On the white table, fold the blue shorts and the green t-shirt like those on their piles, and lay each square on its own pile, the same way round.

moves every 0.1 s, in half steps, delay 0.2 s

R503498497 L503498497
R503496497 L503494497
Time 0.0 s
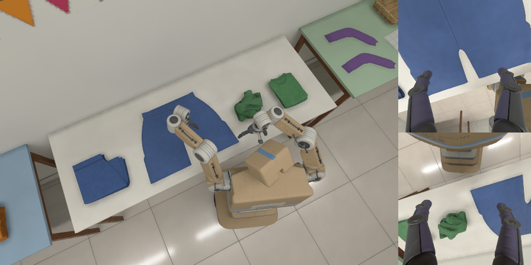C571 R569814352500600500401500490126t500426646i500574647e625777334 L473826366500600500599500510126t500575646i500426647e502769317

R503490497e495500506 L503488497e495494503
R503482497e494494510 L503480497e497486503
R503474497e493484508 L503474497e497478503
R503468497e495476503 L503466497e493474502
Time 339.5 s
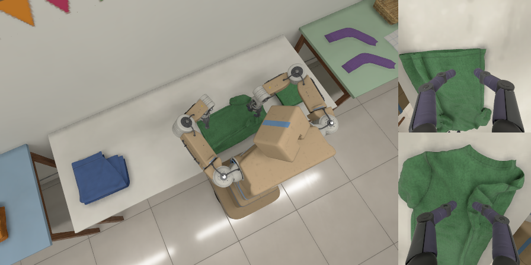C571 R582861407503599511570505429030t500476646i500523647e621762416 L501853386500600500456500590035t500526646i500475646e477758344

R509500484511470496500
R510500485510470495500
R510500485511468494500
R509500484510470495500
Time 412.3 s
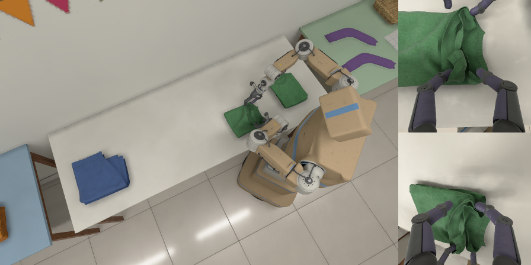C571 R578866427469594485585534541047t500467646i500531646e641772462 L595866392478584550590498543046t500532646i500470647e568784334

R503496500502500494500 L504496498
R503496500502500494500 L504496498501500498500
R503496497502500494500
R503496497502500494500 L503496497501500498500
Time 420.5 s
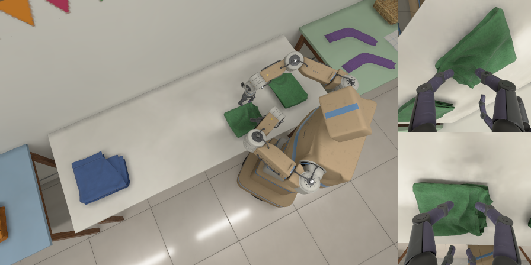C571 R570854422500600500590500543042t500470646i500529646e618762435 L586854387485594532403479515042t500530646i500471647e562770330

R495500496 L495500496506466487500
R494500495 L495502496505466488500
R493498496 L495502493505466488500
R494498498 L497500495505464488500e492504493
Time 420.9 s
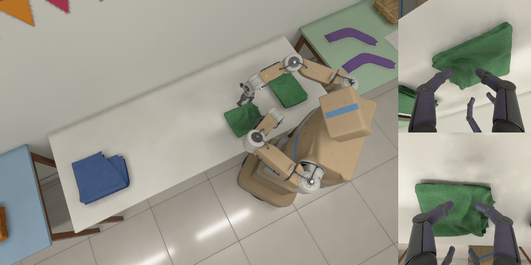C571 R568854421500600500590500543042t500470646i500529646e617763433 L585854386485594532401488488042t500530646i500471647e561770329

R495500496 L497500495505466488500
R497500495 L498500496505468488500e492500493
L500500497504480493500
R501496498 L500498497
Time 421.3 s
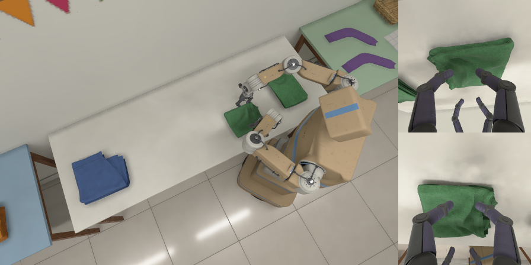C571 R567855421500600500590500543042t500470646i500529646e616764431 L583855385485594531407498462042t500530646i500471647e560771328

hold
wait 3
R504498498
R506498500
hold
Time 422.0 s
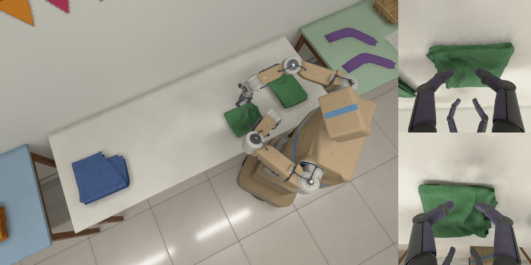C571 R566855421500600500590500543042t500470646i500529646e616764430 L583855385485594531410500457042t500529646i500471647e560771328

hold
hold
B502503500
B509513500
R500498497 B518527500
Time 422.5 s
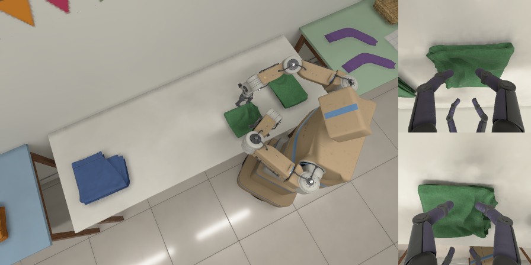C571 R566855421500600500590500543042t500470646i500529646e616764431 L583855385485594531410500457042t500530646i500471647e560771328

B525538500
B528541501
B527539501
B523533500
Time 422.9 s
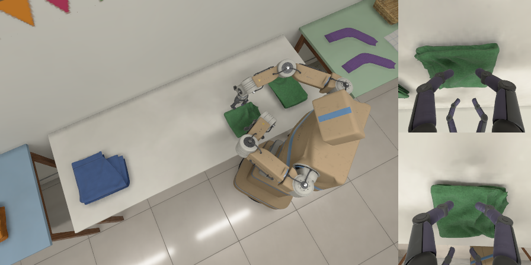C571 R556855415500600500590500543042t500470646i500529646e605764424 L572855380485594531410500457042t500530646i500471647e549771321

B514521500
hold
hold
hold
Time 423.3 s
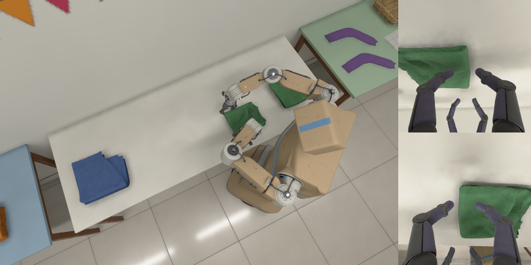C571 R540855407500600501590500544042t500470646i500529646e590764418 L556856371486594532410501457042t500530646i500471647e534771314

hold
hold
hold
hold
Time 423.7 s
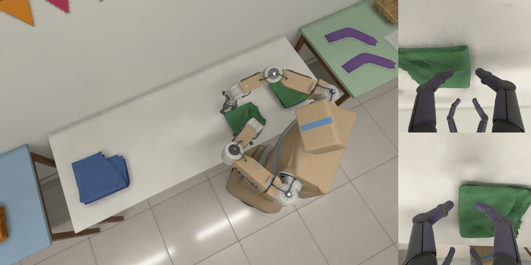C571 R541855407500600500590500544042t500470646i500529646e590764418 L558855372485594531410500457042t500530646i500471647e534771314

hold
R503518500 L503518500
R499542502 L502540501
R496552502 L500548503
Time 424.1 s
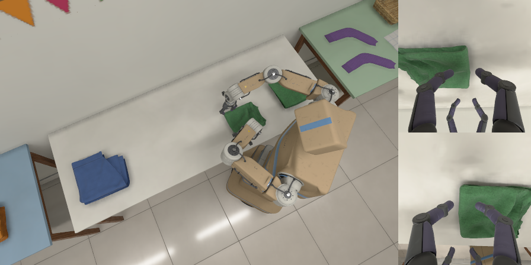C571 R540855407500600500590500544042t500470646i500529646e590764417 L557855372485594531410500457042t500530646i500471647e534771314

R497548500 L500546503
R502532501 L504532501
R504518498 L504520498
R504512498 L501514498
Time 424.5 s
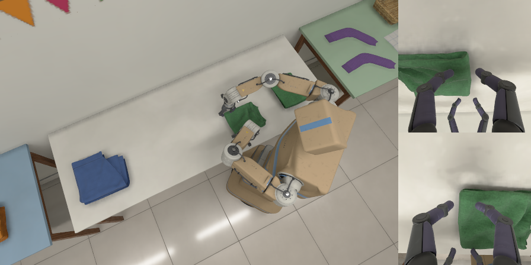C571 R539865408500600500590500543042t500470646i500529646e589771415 L557865373485594531410500457042t500530646i500471647e535778315

R503514497 L501514498
R501514498 L501514498
R503512500 L501512498
hold
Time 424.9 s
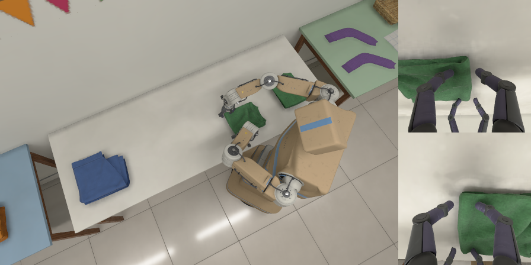C571 R539870408500600500590500544042t500470646i500529646e588775414 L557870373485594531410500457042t500530646i500471647e536781315

R504500498
L501498498
hold
Ri500500501
Li500501500
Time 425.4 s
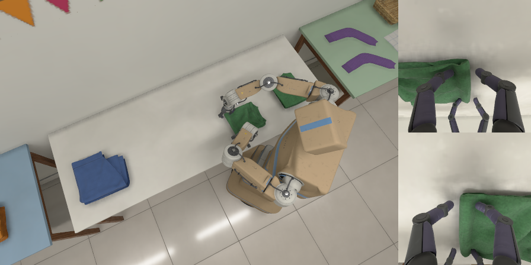C571 R539872408500600500590500544042t500470646i500529646e588776413 L557872373485594531410500457042t500530646i500471647e536783315

R504500498 L501500498
R504502498
R503502497 L501502498
R503502497i500501500
R504502498 L500500500
L500500500
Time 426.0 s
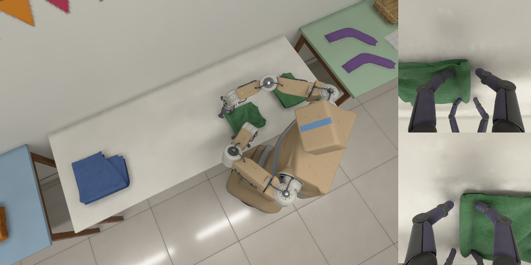C571 R539872408500600500590500544041t500470646i500528647e588776413 L557872373485594531410501457042t500530646i500471646e536783314

R503502500
L501502498
Ri500502501
R501502498 L500502500
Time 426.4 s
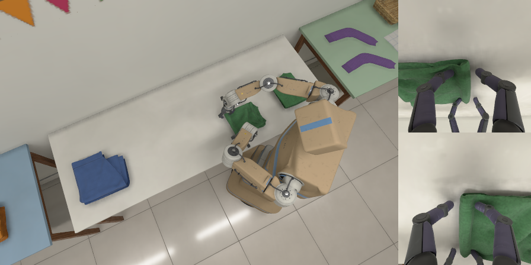C571 R539873408500600500590500544041t500470646i500528646e588777413 L557872373486594532410501457042t500530646i500471646e536783314

Ri500503501 Li500500501
hold
R504502498
L500502500i500499501
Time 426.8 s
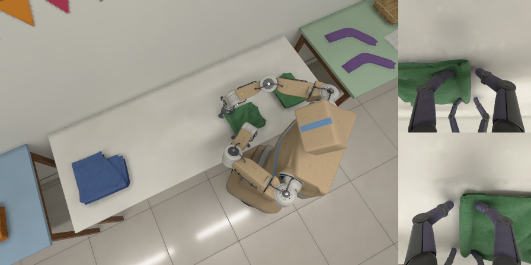C571 R539873408500600501590500543041t500470646i500529646e588777412 L557872373486594532410501457041t500530646i500472646e536783314

hold
hold
R503504500
Ri500503502 L500504497i500498501
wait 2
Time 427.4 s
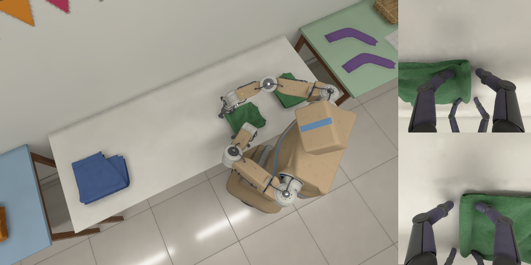C571 R539873408500600501590499543041t500470646i500528646e588777412 L557873373486594532410501457041t500530646i500472646e536784314

L500502500
Ri500504502
Li500498501
hold
hold
Li500497502
Ri500505502
hold
hold
hold
hold
Li500496501
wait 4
Ri500505501
hold
Ri500506501
hold
Ri500505502
Ri500505502
hold
Li500496501
hold
hold
R504504498500500500500 L501504498500500500500
R503504500501500496500 L501504498501500496500
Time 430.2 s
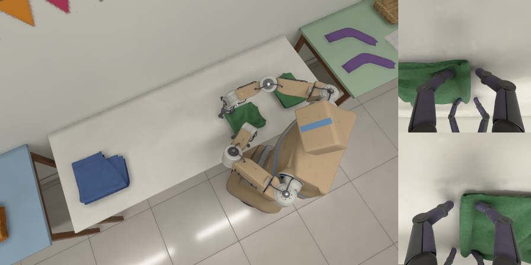C571 R539873408500600501590499544042t500470646i500529646e588777412 L557873373486594532410501457042t500530646i500471647e536784314

R501504498504500493500i500505502 L500504497504500493500
R501506498505500491500 L500506497505500491500
R503506497505500491500i500505502 L500504497504500490500
R504504498504500493500 L501504498502500491500i500497501
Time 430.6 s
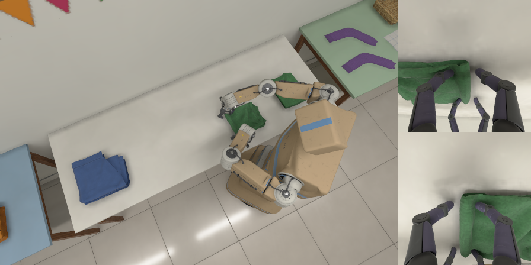C571 R539873408505600503590495543042t500470646i500529647e587779407 L557873373490593534410506457042t500530646i500470646e534784312

R505502497 L501504498502500494500
L503504500i500498501
R506502500500500500500
Ri500503501 Lt500501500i500499501
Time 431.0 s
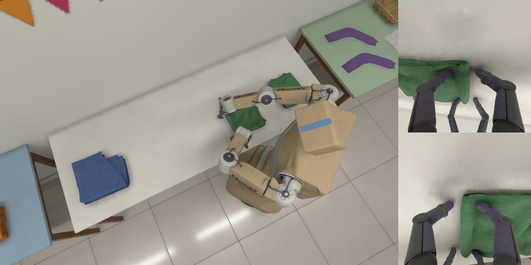C571 R539873407510599505590489543044t500470646i500531647e586783396 L557873373495593536411512457043t500529646i500469647e531785308

R506496500 L503498500500500500500
Ri500502501 Li500499500
Li500499500
Li500501500
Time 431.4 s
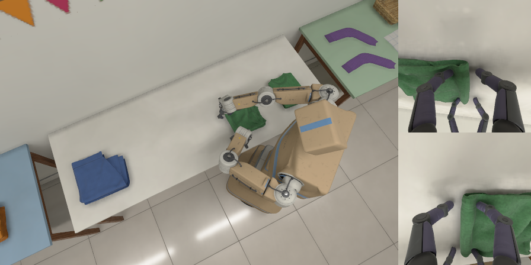C571 R539873408510599505590489543044t500470646i500531648e585783396 L557873373495593536411512457044t500530646i500469647e531785308

Ri500500499
Rt500501500i500498499 Lt500499500i500501500
Rt500503500i500493498 Lt500496499i500505499
Rt500511497i500481495 Lt500488497i500517495
Rt500503500i500494499 Lt500495499i500508498
Rt500512497i500483495 Lt500488497i500520494
R506500500t500497502i500506503 Lt500504502i500495503
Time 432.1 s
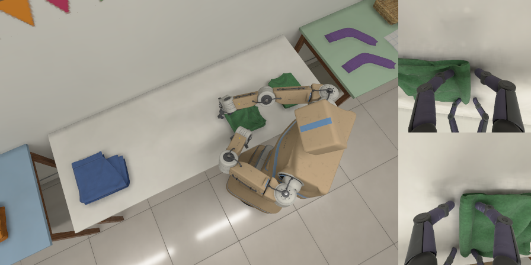C571 R539873408510599505590489543035t500474645i500526646e586783396 L557873373495593536411512457035t500526645i500474646e531785308

Rt500498501i500504502 L500500500t500503502i500495503
R506500500t500501501i500499501 L502502501t500500501i500500502
R506502500t500513496i500484495 Lt500487496i500516495
Rt500521492i500473488 L503502500t500479492i500527488
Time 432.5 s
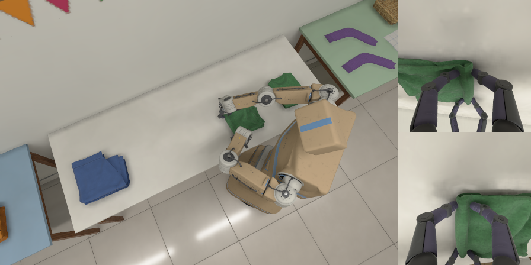C571 R539873408510599505590489543025t500477645i500519645e586783396 L557873373495593536411512457025t500523645i500481645e531785308

Rt500517493i500476490 Lt500484494i500522491
R505502497t500507498i500488496 L500502500t500493499i500510497
R505502497t500503500i500494499 L500502500t500498500i500505499
Rt500500501i500498501 Lt500500501i500503500
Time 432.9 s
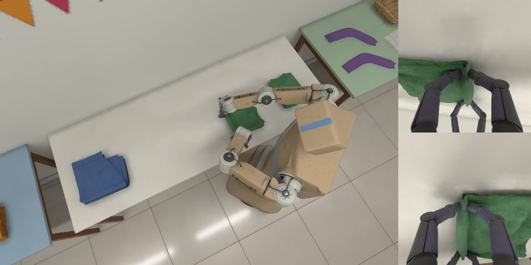C571 R539874408510599505590489543004t500488642i500509642e586784396 L557873373495593536411512457005t500512642i500490643e531786308

Rt500499501i500500501 Lt500500501i500501501
R506504500t500499502i500501502 Lt500501501i500499501
Rt500498501i500503502 L503504500t500501501i500498502
Rt500503499i500498500 L503504500t500498500i500501501
R506502500t500504499i500498501
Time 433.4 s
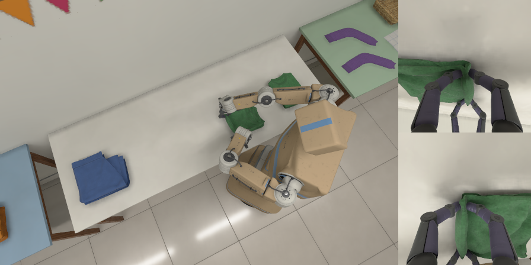C571 R539874408510599505590489543007t500486644i500510643e586784396 L556873373495593537411512457009t500514645i500489644e531786308

Rt500510496i500489496 Lt500491497i500510497
Rt500517492i500479490 Lt500483493i500522490
Rt500521490i500474486 Lt500479489i500528484
Rt500520490i500474486 L501502498t500479489i500528484
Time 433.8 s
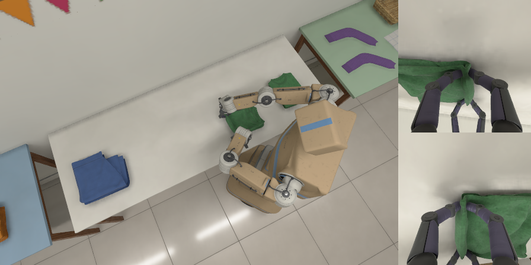C571 R539874408510599505590489543005t500487644i500509643e586784396 L557874374495593537411512457007t500513645i500490644e531786308

hold
L501504498
R505504497
hold
R504502498
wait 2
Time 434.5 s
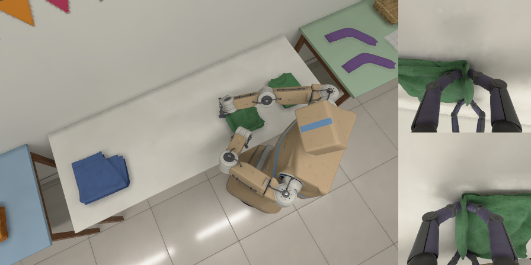C571 R539874408510599505590489543003t500488644i500508643e586784396 L557874374495593537411512457004t500512644i500491643e531786308

hold
hold
Ri500474486
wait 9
R513502501496500507500e503484548 L503496500497500503500
R516494500492500515500e513464600 L506490500496500505500
R514484502490498518500i500474486e524466615 L509486502495500506500
R510478504489500522500 L509482502496500507500
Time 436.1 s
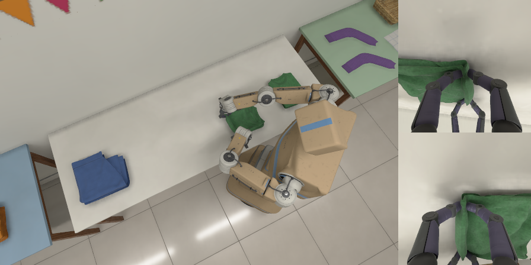C571 R540874408508600504590491543003t500488644i500508642e586782400 L557873373495593536411512457004t500512644i500491643e532785308

R509470502490500520500 L510476501
R510466501492500515500t500520489 L510472501499500502500
R510468501495500509500 L508470499
R510470501495500509500 L507468501
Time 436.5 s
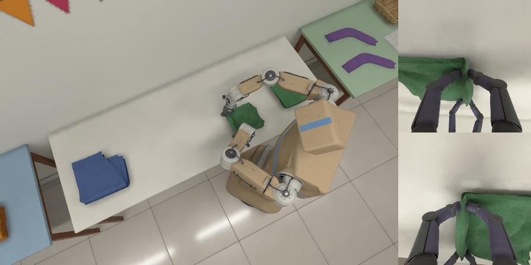C571 R541870409494600497590507543003t500488644i500507643e593776423 L558870374491594534410507457004t500512644i500491643e533783312

R510468501495500509500 L509468502
R510468501496500507500 L510468501
R507478501498500506500 L507478498
R504488501 L504490498
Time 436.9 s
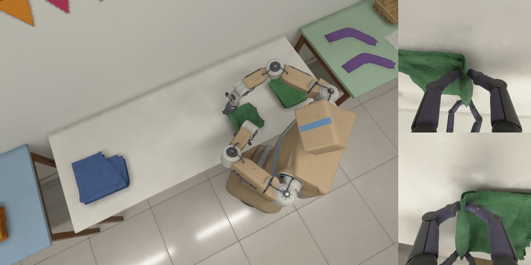C571 R543863409486599494589515543003t500488644i500507643e598772432 L559864375491594533410507457004t500512644i500491643e534779313

L501496498
hold
hold
hold
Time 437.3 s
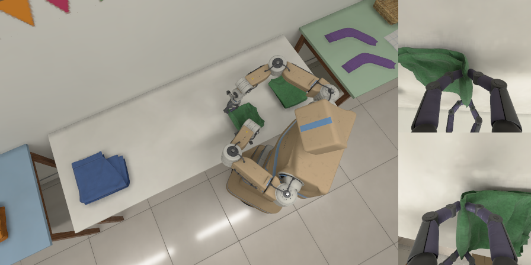C571 R543861410484598493589518543003t500488644i500507643e600770435 L560861375491594533410507457004t500512644i500491643e534777314

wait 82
R500468497498500499500 L500466497
R500438497e500460500 L500436497
R500424497498500499500e503448497 L500426497e500442497
R501426498497500497500e503456497 L500426497e500430494
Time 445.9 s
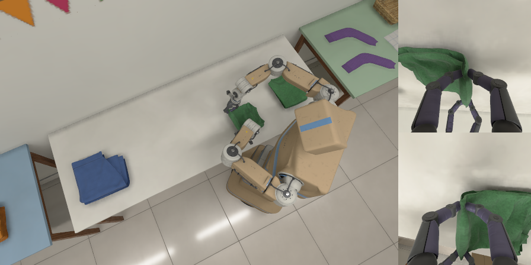C571 R543859410485598492589517543003t500488644i500507643e600769435 L560859375491594533410507457004t500512644i500491643e534776314

R500428497 L500428497e501434493
R500428497497500497500 L500428497e504432490
R500426497497500497500 L500426497e505430486
R500428497496498499500e503454487 L500428497500502500500e506442487
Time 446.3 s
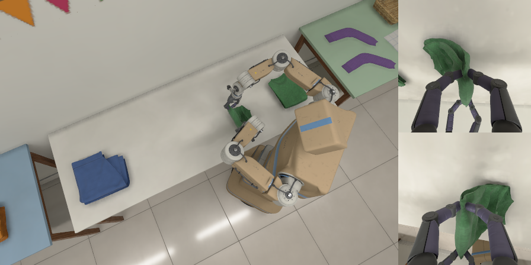C571 R543843410485598490589517543003t500488644i500507643e602759435 L560843375491594534410507457004t500512644i500491643e534762313

R500430497496498499500e505450483 L500430497e505454486
R500428497496500499500e502454480 L500430497e509448484
R500428497495500496500e503454476 L500430497e514440481
R500432497495500496500e504456474 L498432496e514448481
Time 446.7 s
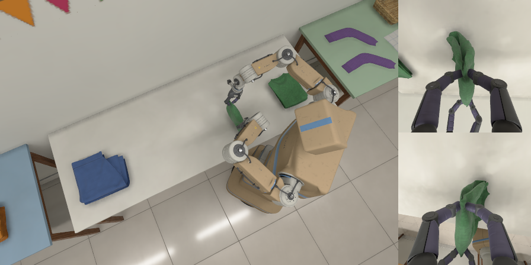C571 R543828409487598487589517543003t500488644i500507643e603749433 L559828375491594534410507457004t500512644i500491643e536748310

R504448498496508499500e506470487 L491448495500510503500
R507466501496518502500e511482502 L483466493498518506500
R509474502494522500500e516484506 L477472493498522506500
R510476501494522500500 L477476493499524507500
